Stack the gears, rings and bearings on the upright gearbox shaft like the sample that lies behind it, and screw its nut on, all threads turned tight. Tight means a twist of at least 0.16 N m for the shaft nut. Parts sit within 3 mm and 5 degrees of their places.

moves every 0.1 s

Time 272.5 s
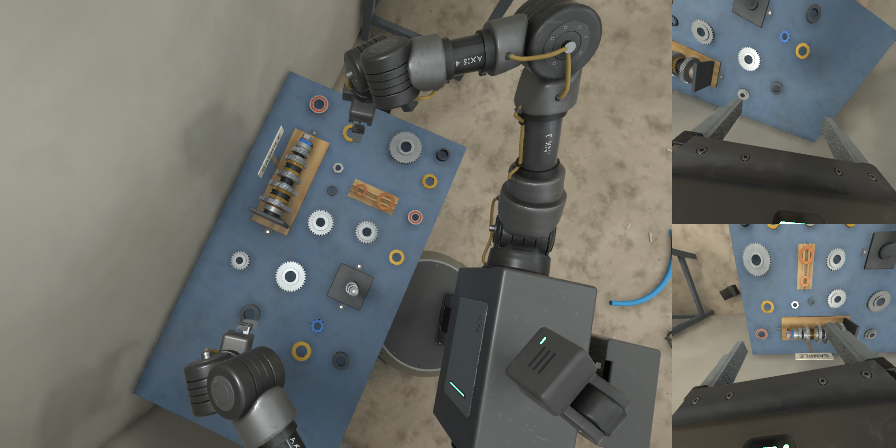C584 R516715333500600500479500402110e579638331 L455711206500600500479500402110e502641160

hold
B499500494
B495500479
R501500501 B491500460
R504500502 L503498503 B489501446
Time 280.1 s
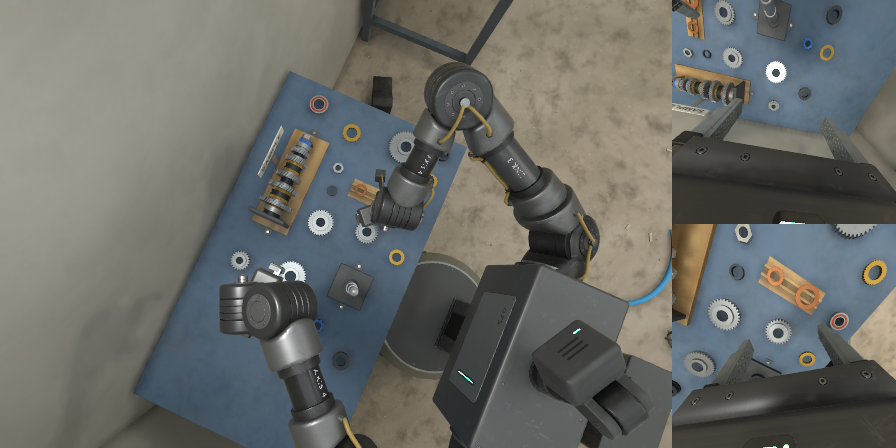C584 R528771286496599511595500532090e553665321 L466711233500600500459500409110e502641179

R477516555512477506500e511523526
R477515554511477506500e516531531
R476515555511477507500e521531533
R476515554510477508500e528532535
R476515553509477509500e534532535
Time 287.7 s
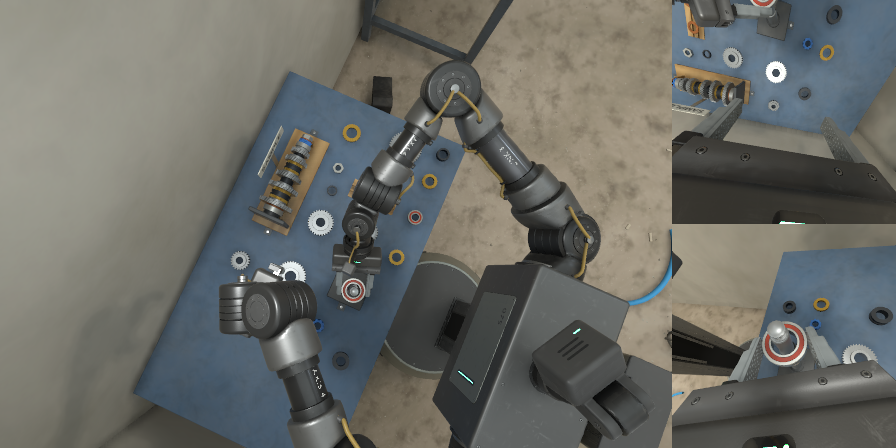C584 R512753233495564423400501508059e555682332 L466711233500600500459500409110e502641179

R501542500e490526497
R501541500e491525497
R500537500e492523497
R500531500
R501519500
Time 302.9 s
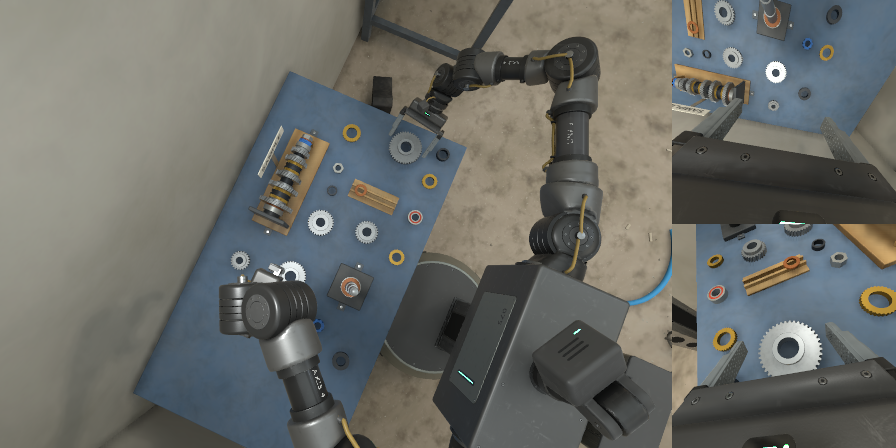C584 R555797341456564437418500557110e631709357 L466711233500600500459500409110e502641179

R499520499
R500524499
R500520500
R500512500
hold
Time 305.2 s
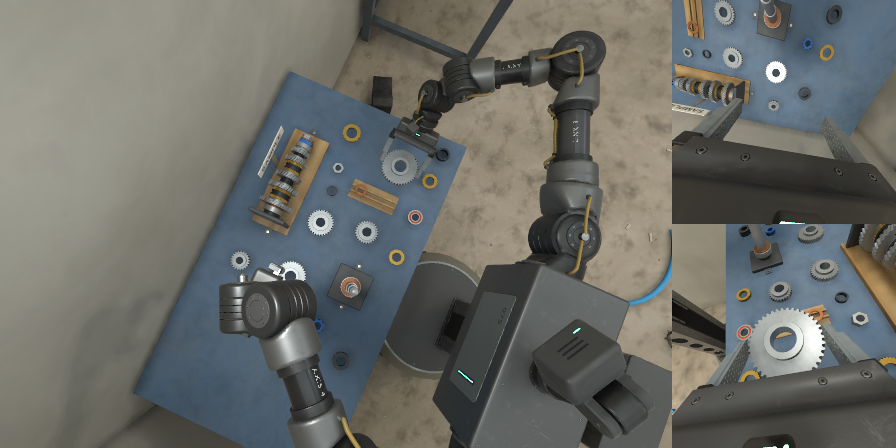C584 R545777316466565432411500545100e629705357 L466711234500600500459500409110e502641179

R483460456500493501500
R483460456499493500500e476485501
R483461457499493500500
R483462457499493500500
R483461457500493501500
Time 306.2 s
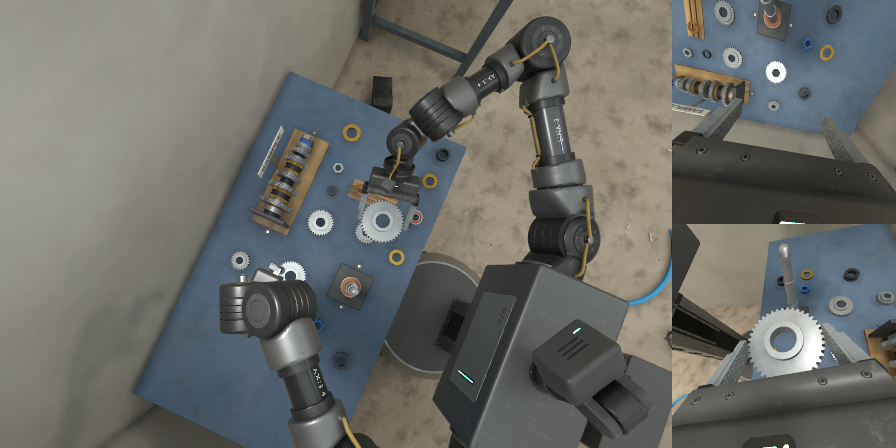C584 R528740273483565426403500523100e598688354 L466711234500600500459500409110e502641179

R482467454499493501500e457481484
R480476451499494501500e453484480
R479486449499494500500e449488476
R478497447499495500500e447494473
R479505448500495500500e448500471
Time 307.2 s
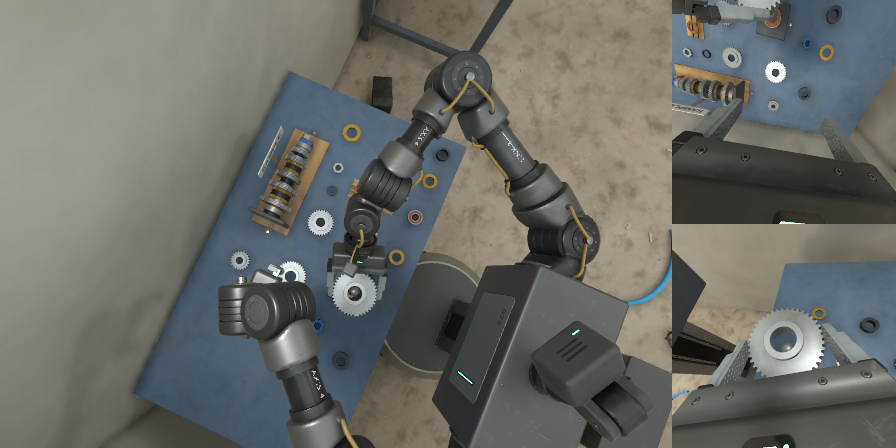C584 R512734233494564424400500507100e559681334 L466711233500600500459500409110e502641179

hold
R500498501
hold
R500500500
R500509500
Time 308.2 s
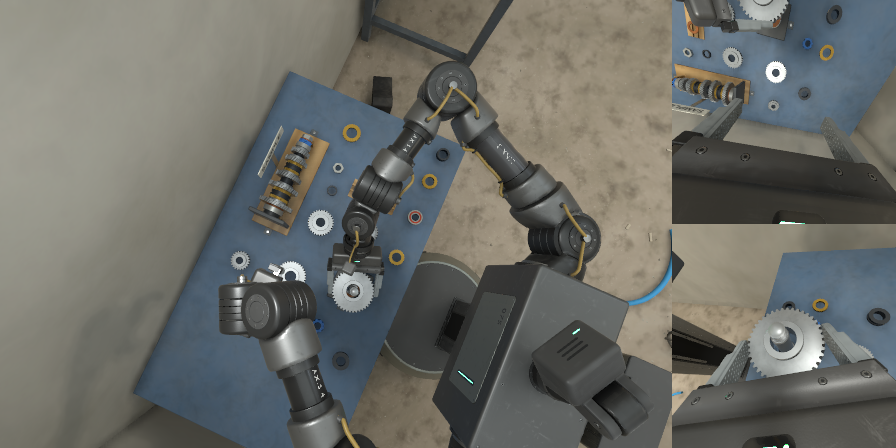C584 R512749233494564424400500507100e556693335 L466711233500600500459500409110e502641179

R502549500
R501547500
R501542500
R501534500
R501523501
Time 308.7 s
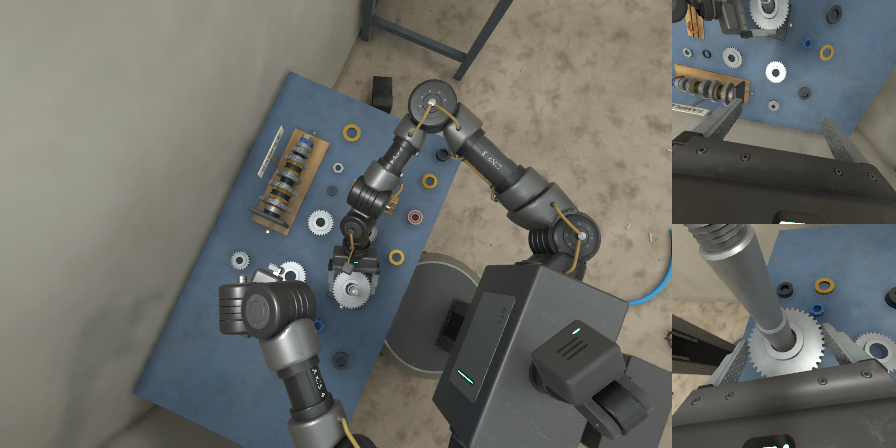C584 R512775233494564424400500508100e553708333 L466711233500600500459500409110e502641179

R501516501
R500516500
R500523500
R500526500
R500527501
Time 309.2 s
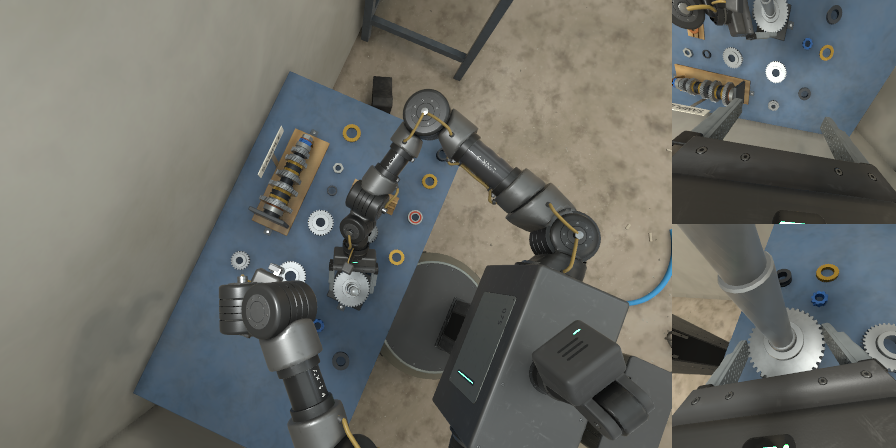C584 R512786233494564424400500507100e553715332 L466711233500600500459500409110e502641179

R500526501
R500522500e498513495
R500513500
hold
R500499500
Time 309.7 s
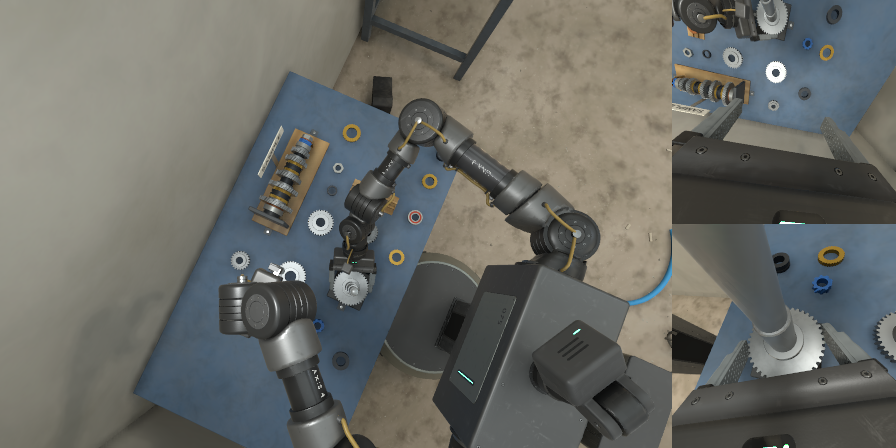C584 R512796233494564424400500507100e552721330 L466711233500600500459500409110e502641179

hold
hold
R500500500500500500510
hold
hold
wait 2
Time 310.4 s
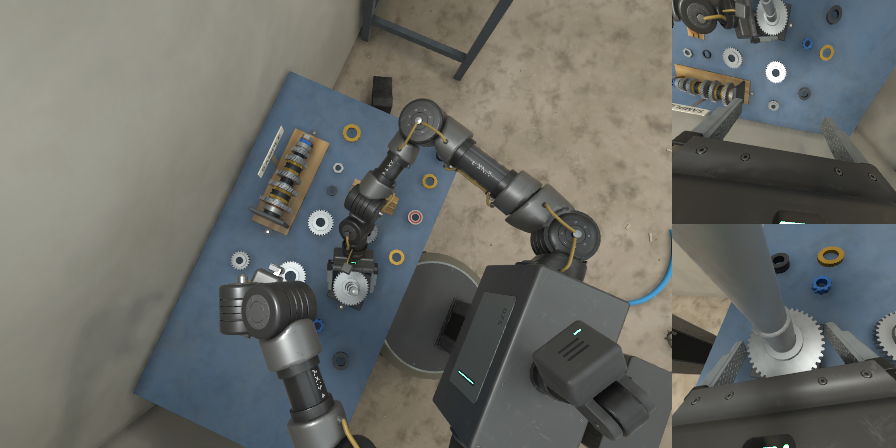C584 R512796233494564424400500507110e552721330 L466711233500600500459500409110e502641179

R501500500
R501498509500501500500
R502494525500502500500
R502490542500504500464
R503488552500505500500
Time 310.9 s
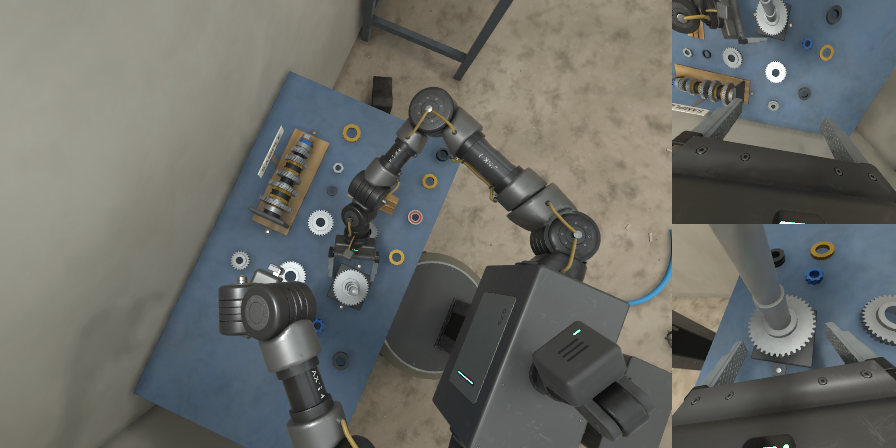C584 R512793244491564424401500511103e557719335 L466711233500600500459500409110e502641179

R504488556500505500500
R503489557500505500500
R502493557500506500500e533485522
R501497556500506500500
R501501557500507499500
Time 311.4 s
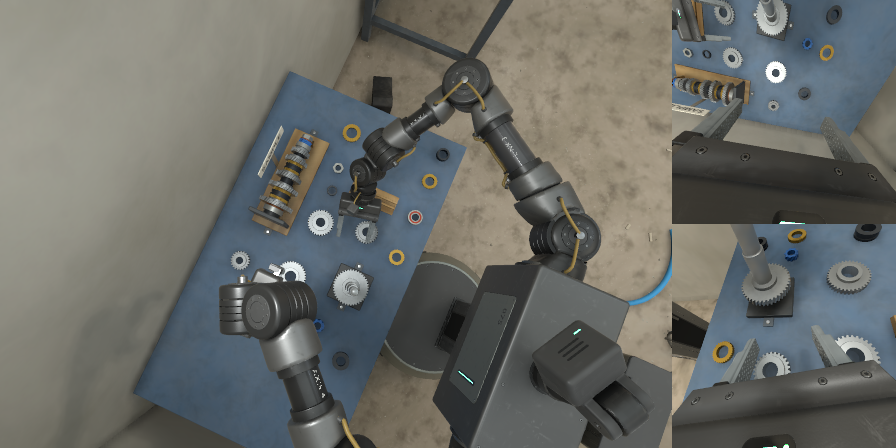C584 R513789273483564425402499521074e574712347 L466711233500600500459500409110e502641179

R500503558500508499500
R500505558500508500500
R499506558500508500500
R499507557500508500500
R499507557500508500500
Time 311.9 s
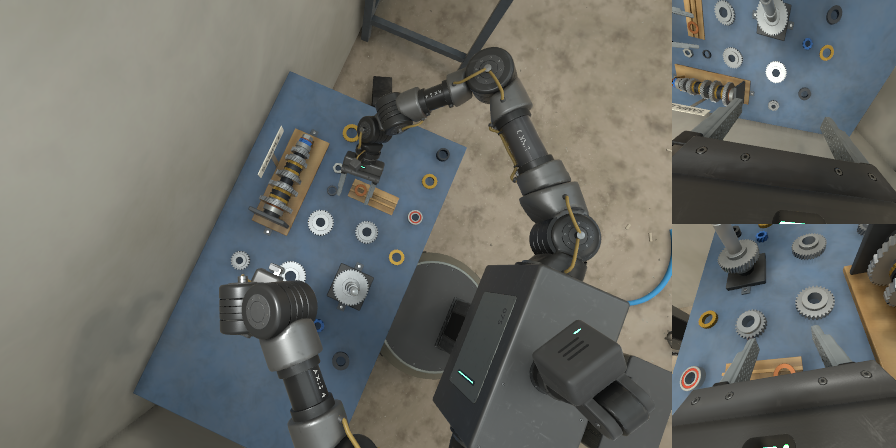C584 R513792302473564428406500535074e587711353 L466711233500600500459500409110e502641179

R500507557500508500500
R500506558500509500500
R499506558501509500500
R499506558501508500500
R499506557501508500500
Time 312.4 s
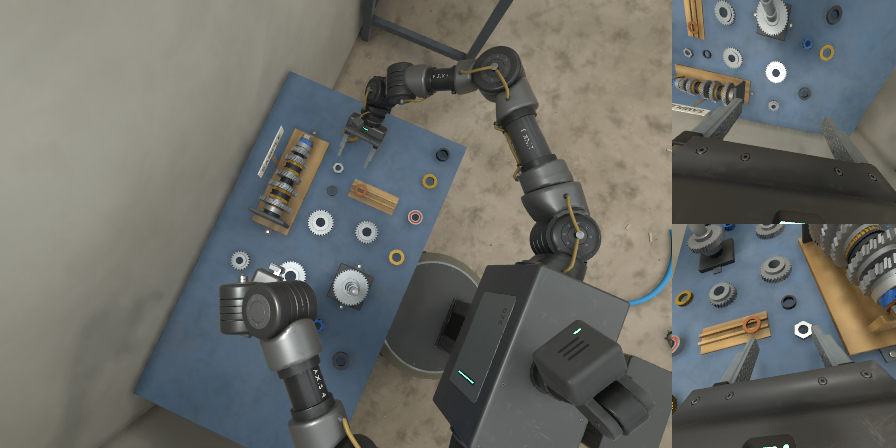C584 R513795331464564433412500548074e592713354 L466711233500600500459500409110e502641179

R499506557500508500500
R499506553500508500500
R499505545500507500500
R500504531
R500502515501502500500
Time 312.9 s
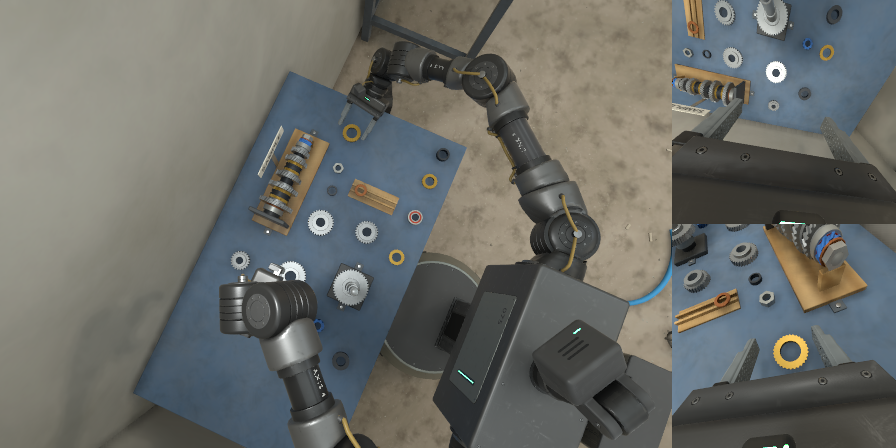C584 R513798353457564437417500556074e588717352 L466711233500600500459500409110e502641179

hold
hold
hold
R499510499
R499519499
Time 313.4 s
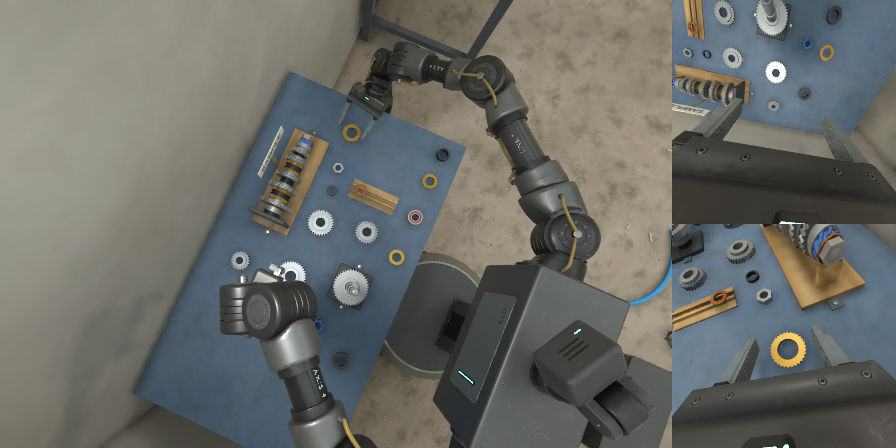C584 R513800353456565437418500557074e588718352 L466711233500600500459500409110e502641179

R500524498
R499520499
R500512500
R500505500
hold
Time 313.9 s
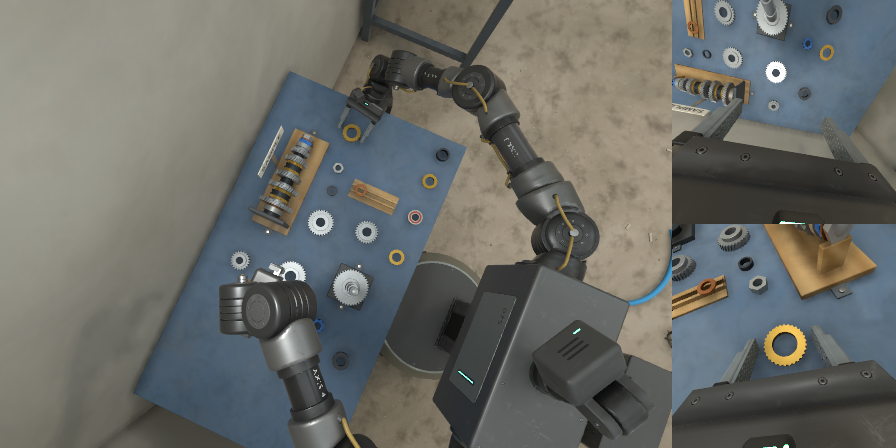C584 R513807353456564437418500557074e585724350 L466711233500600500459500409110e502641179

R500500499500500500468
hold
hold
hold
hold
hold
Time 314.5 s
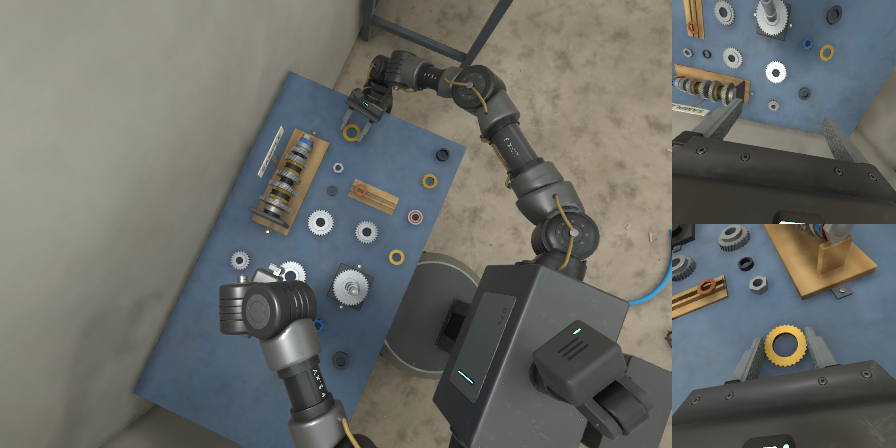C584 R513807353456564437418500557055e585724350 L466711233500600500459500409110e502641179

R501483494500499500490
R501466487500498500490
R500454474500497500490
R500456462500495500500
R500459455500493500500
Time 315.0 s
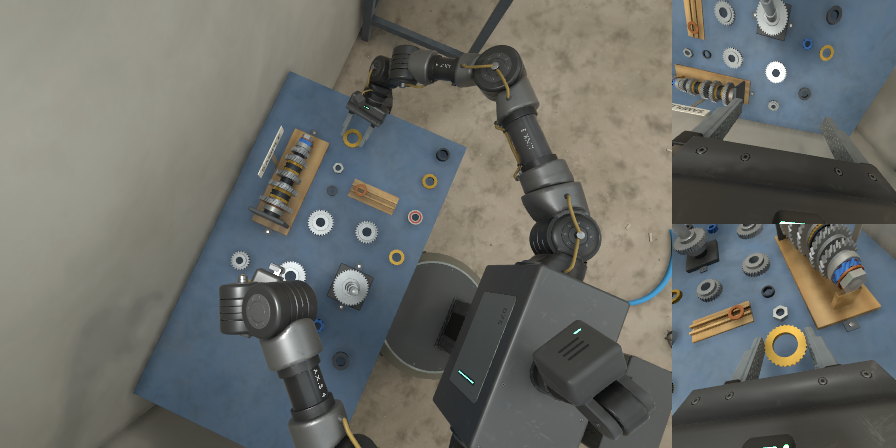C584 R513790341460565435415500553055e592712354 L466711233500600500459500409110e502641179

R499463452499493500500
R499464451499493500500
R500464450499493500500
R500464451500493500500
R500464450500492500500
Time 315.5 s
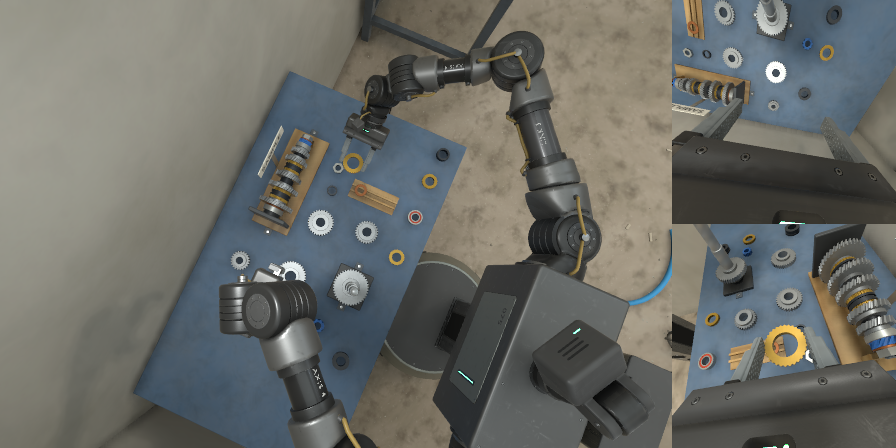C584 R513772317467565431410500543055e597702356 L466711233500600500459500409110e502641179

R500464450500492500500e495481498
R499464450499493500500
R500465451499493500500
R500465452499493500500
R500464451500493500500
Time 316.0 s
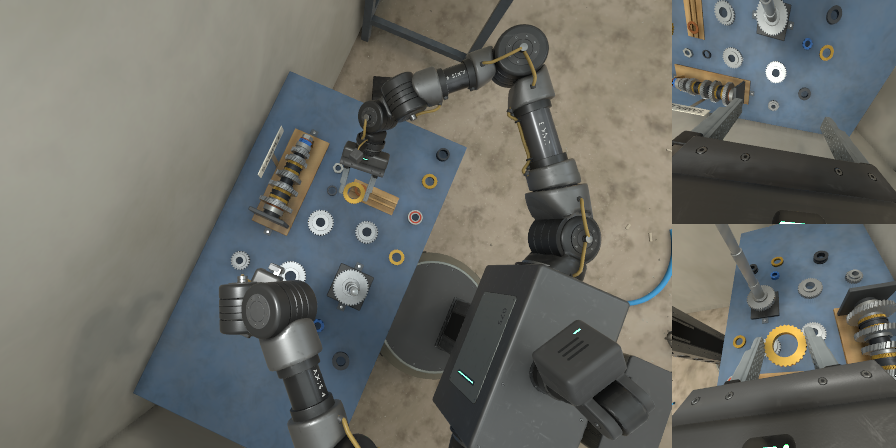C584 R512755292476564427405500531055e593694354 L466711233500600500459500409110e502641179

R500465451500493500500
R500465451500493500500
R500465451499493500500e479480489
R500465451499493500500
R500466450499493500500
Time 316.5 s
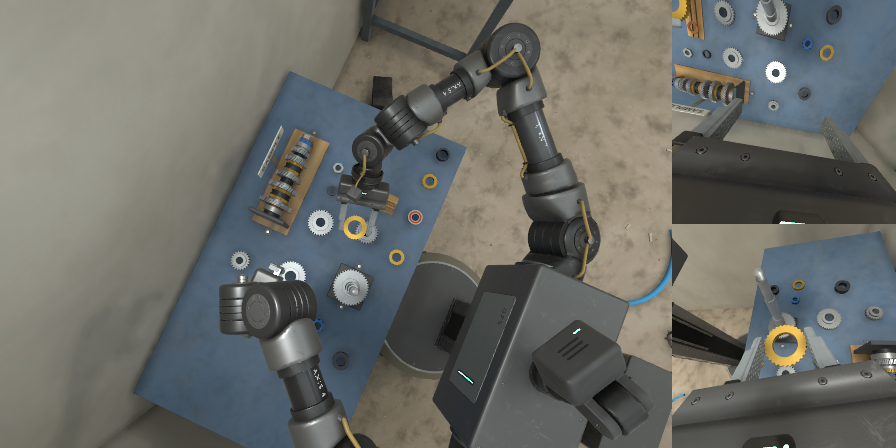C584 R512738268485564425402500519055e583684349 L466711233500600500459500409110e502641179

R500471448500493500500
R499479445500493500500
R499492443500494500500
R499502442499495500500
R500508450499497500500e466501477
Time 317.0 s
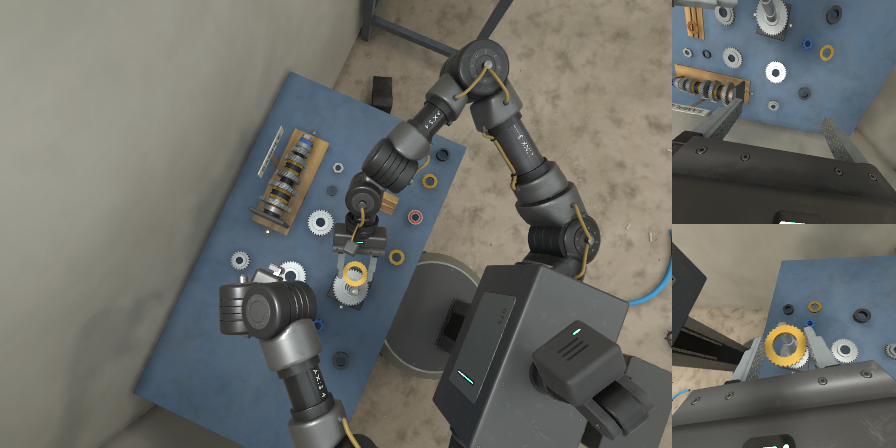C584 R512732240493565424400500509055e566680339 L466711233500600500459500409110e502641179

R500508461499498500500
R500506477
R500502491500499501500
hold
hold
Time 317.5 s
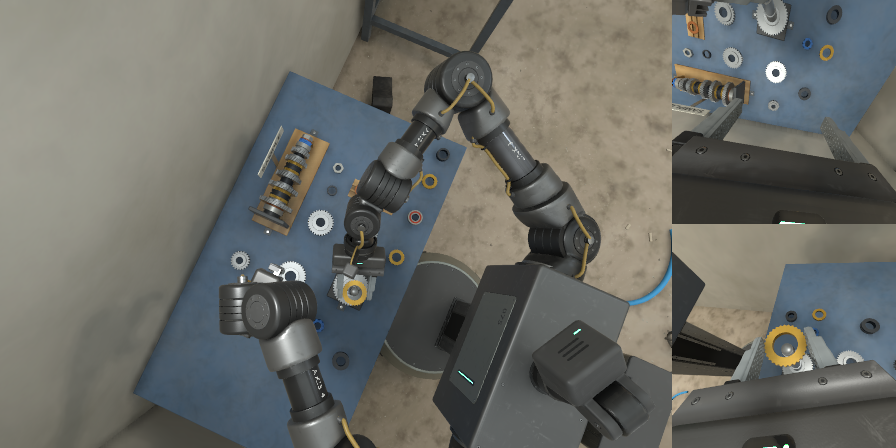C584 R512734232494564424400500507055e558680333 L466711233500600500459500409110e502641179

hold
hold
R500510500
R500521500
R500535500
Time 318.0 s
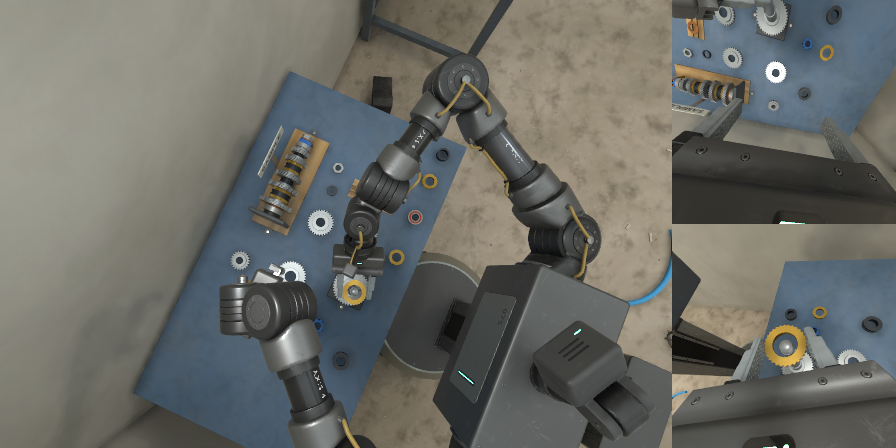C584 R512739232494564424400500507055e557683334 L466711233500600500459500409110e502641179

R500542501
R500547501
R501548500
R501548500e493528497
R500548500
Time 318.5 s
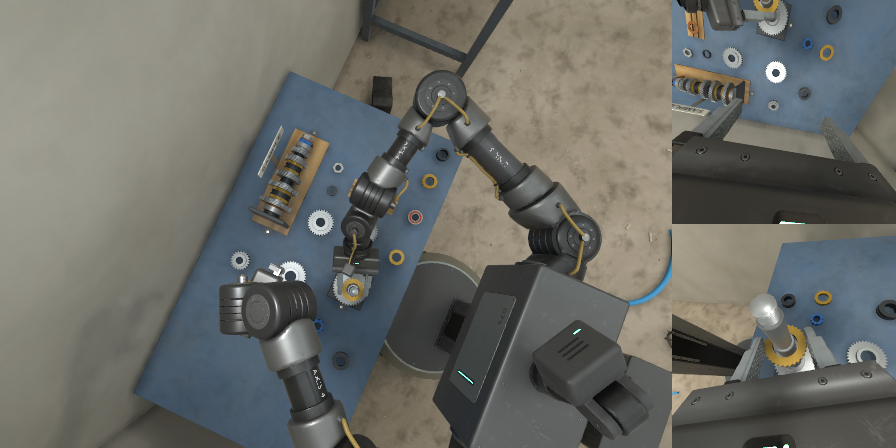C584 R512763232495564424400500507055e554697333 L466711233500600500459500409110e502641179

R500544500
R500540500
R500528500
R500518500
R501515500
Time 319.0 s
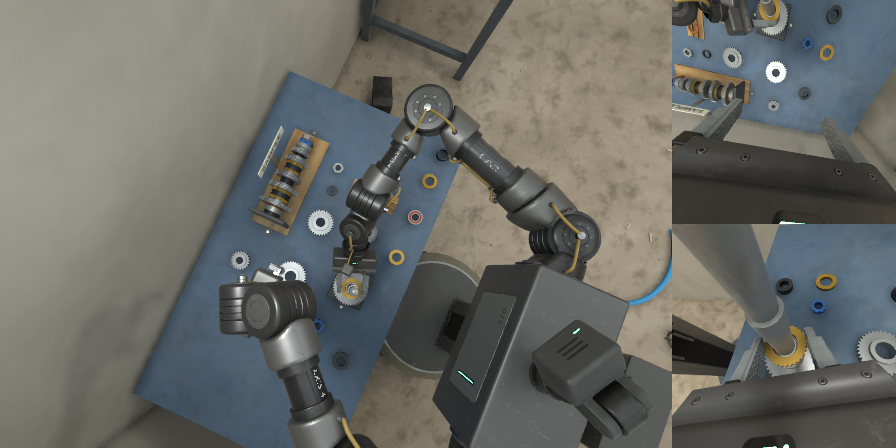C584 R512778232495564423400500507055e552709332 L466711233500600500459500409110e502641179

R501517500
R500521500
R499522500
R500522500
R500519500
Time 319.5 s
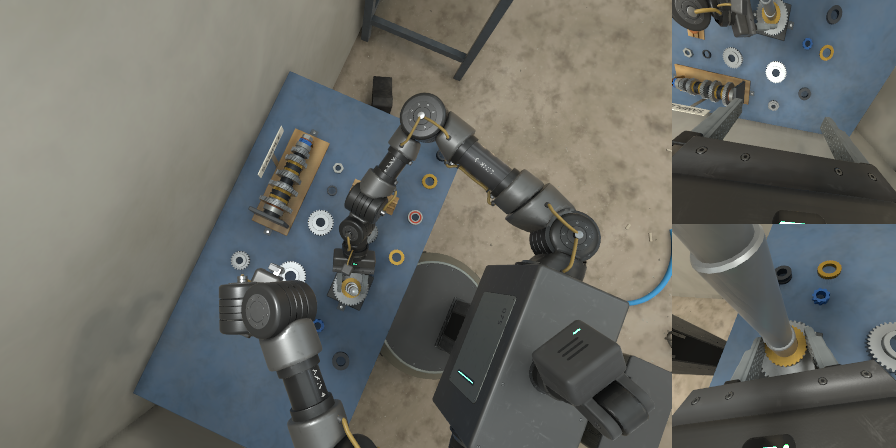C584 R512789232494564424400500507055e551716330 L466711233500600500459500409110e502641179

R500512500
hold
hold
R500500500500500500514
R500499502 L499502499500502500500
R501494511 L496512496499514500500
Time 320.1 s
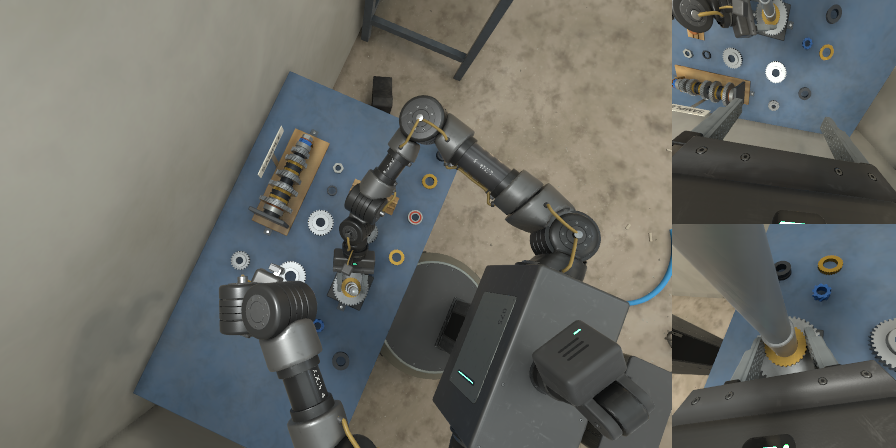C584 R512791232494564424400500507055e551718330 L466711233500600500458500409110e502641179

R501489523 L491525492499527499500
R502486535e518482519 L488535490499537498500
R503482544e521477522 L487539491498543498466
R505480540e522478520 L487540492497545499500e483519498
R504477539e525478520 L485542486498546499500e481523498
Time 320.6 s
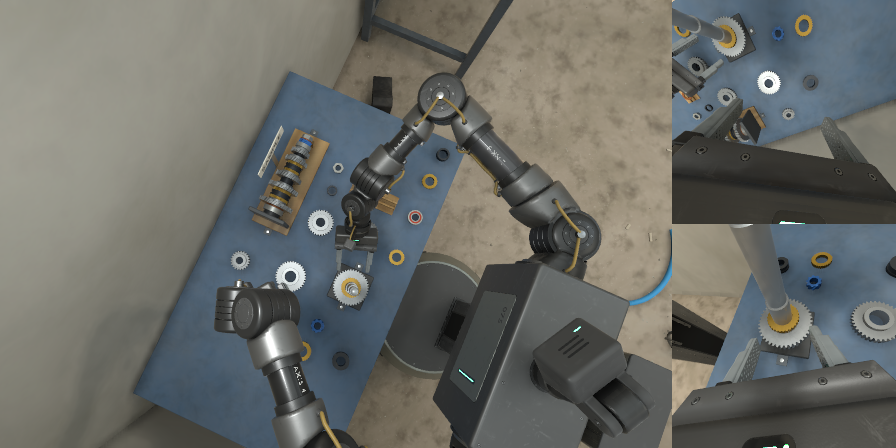C584 R513783249494564423400500508069e560710338 L460729229502600496409500458102e495647177

R503473540e527476520 L484541484498546499500e480524496
R503472543 L484542484497546500500e481525497
R504470546 L485540487495545501500e483526503
R504469547 L485540488491545502500e489524509
R504470546 L484539487488544504500e493523514
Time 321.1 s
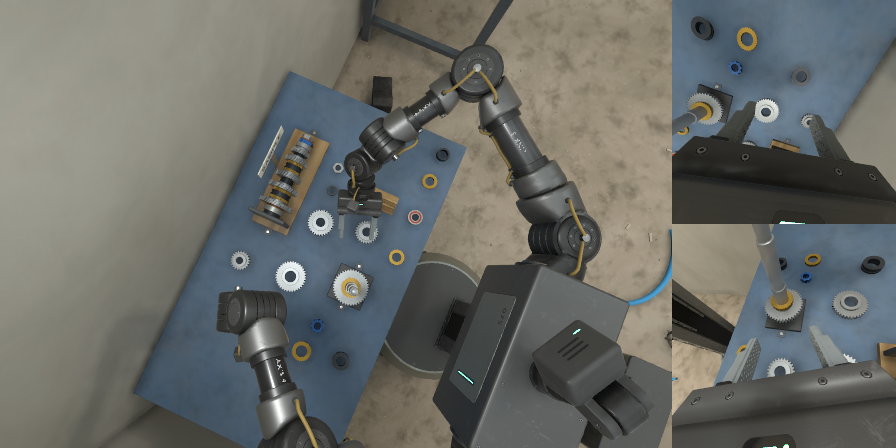C584 R515768271494564424400500508069e574698347 L452750221495599487406500534076e486659177

R504471544 L482538486487543507500e494521513
R503475538 L481537486487543509500e492522506
R502480529 L481537487488543511500e490521499
R501488516 L481537488489543514500e485524490
R500495506 L481537490492542515500e480529479
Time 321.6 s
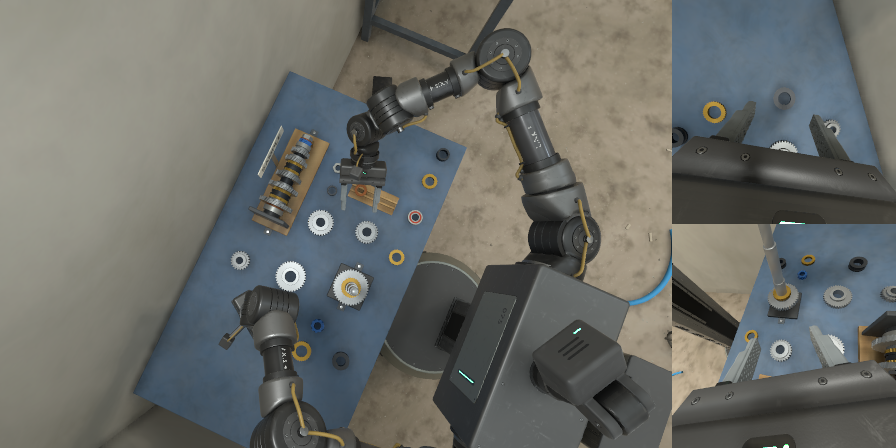C584 R516758286494564424400500507069e583690350 L442769215464591481454500589076e482671179

L482538492494542516500e476537469
L483540494496542518500e475545461
R500500499 L486545499499540521500e476557457
L491547503502536522500e479565453
L496543505504529521500e488561453
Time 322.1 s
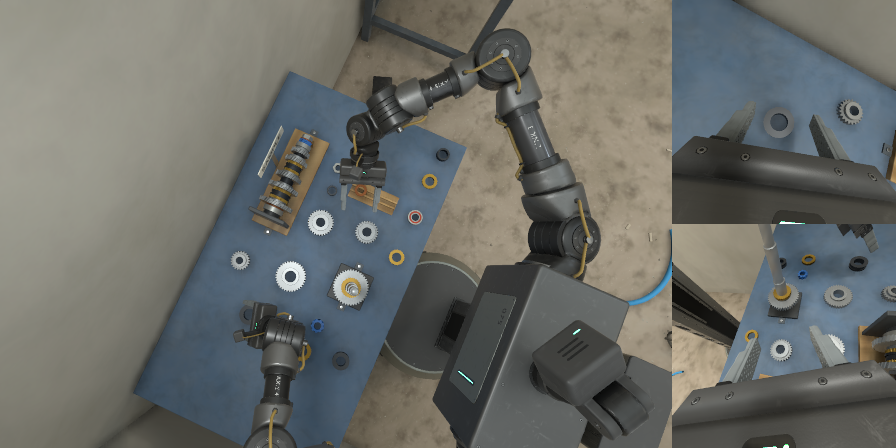C584 R516758286494564424400500507069e583690350 L436791214434574513519500598076e470695161

L498533503504522517500e494549455
L499519501503512511500e497529471
Le499513485
hold
hold
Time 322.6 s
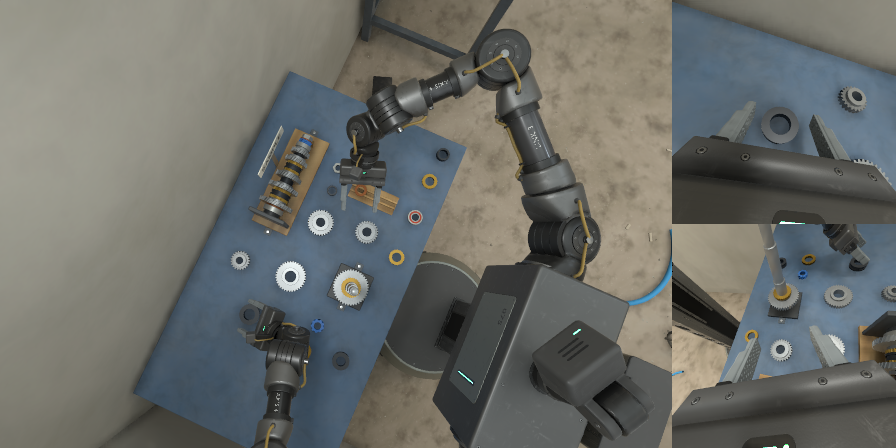C584 R516758286494564424400500507069e583690350 L435797214428564526534500594076e469709149

hold
L500510500e499510497
L499519500e501520495
L500523500e502522497
L499519500e501518495
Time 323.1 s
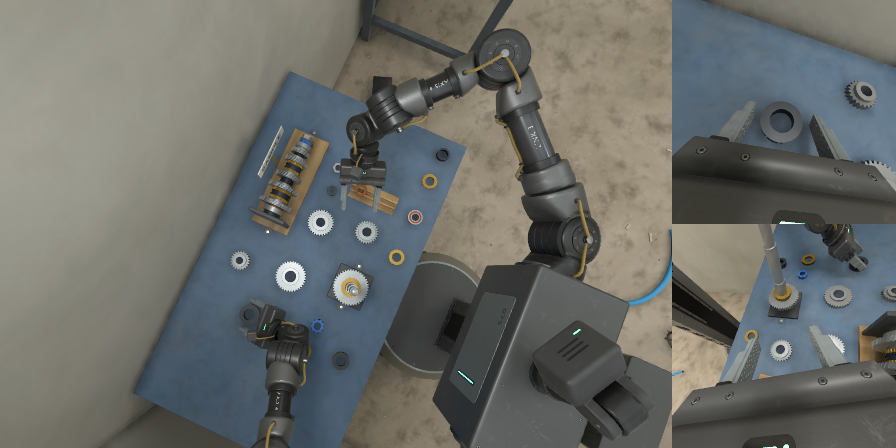C584 R516758286494564424400500507069e583690350 L435803215428564526533500594076e469714148

L500512500e501512496
L500504500
hold
L501500500500500500468
hold
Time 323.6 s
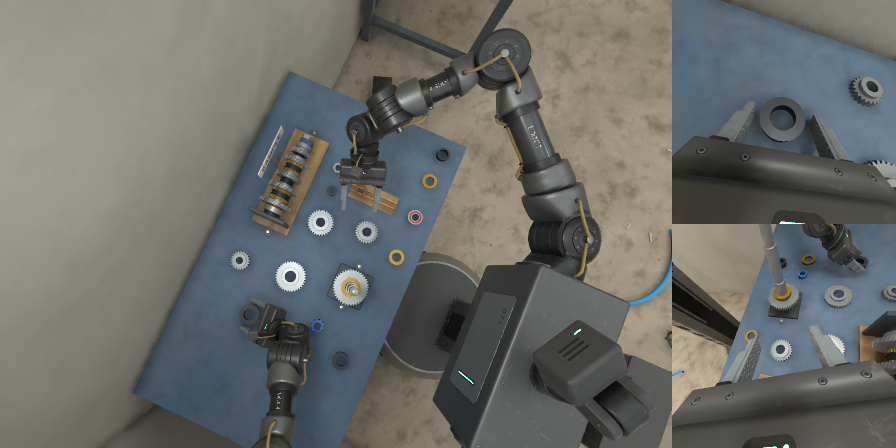C584 R516758286494564424400500507069e583690350 L435806215428564526533500594076e470718147

hold
hold
hold
hold
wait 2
L503482501500503500500
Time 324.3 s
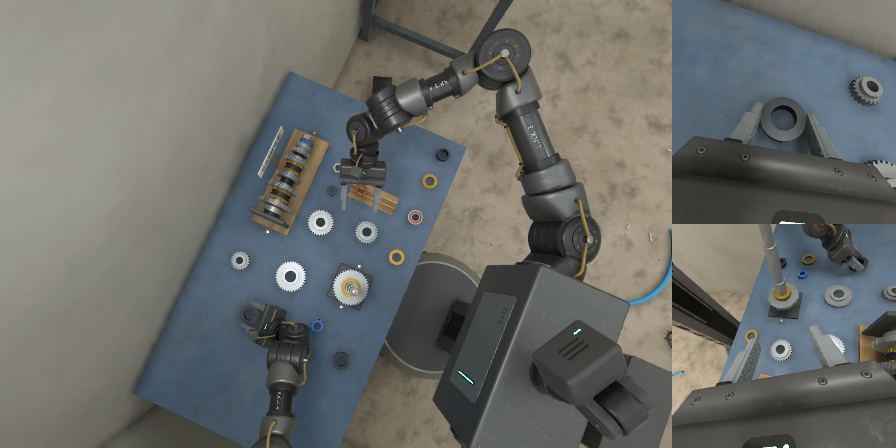C584 R516758286494564424400500507069e583690350 L435806215428564526533500594058e470718147

L507464503500508500500
L515451507500517500500e499466471
L525450510500525500500e500468459
L531451513501531500500e503470454
L533453513501534500500
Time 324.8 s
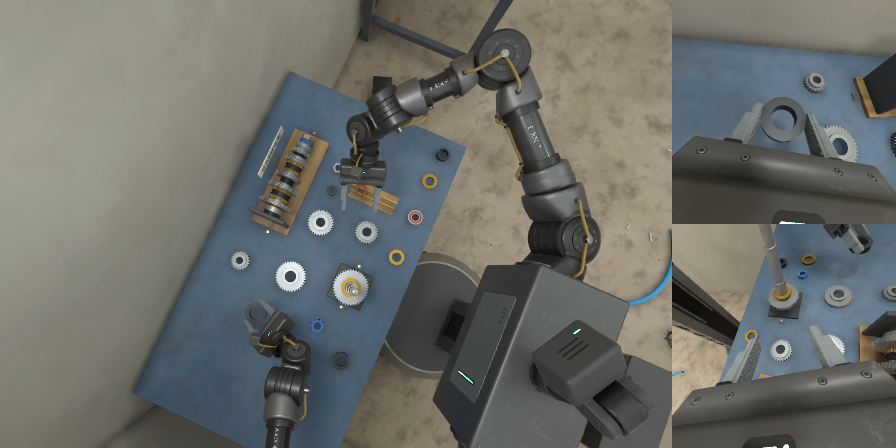C584 R516758286494564424400500507069e583690350 L446783219442565550565500576058e469704133

L534455513500535500500
L535455513500535500500
L535454513501535500500
L536454512501535500500
L536455510500534500500e509471487
